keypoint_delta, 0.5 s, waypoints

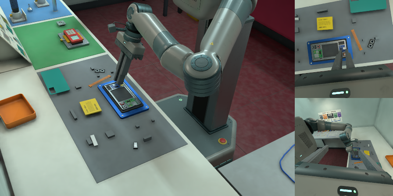R -166 412 1205, 64 37 -68, -77 27 -58, 128. L -80 719 983, -28 95 -16, -50 0 86, 13. Base. Camera 754, 2 63 77, 100 -4 0

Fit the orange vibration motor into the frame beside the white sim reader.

R500500500 L501502496506499490494499512 B500500500
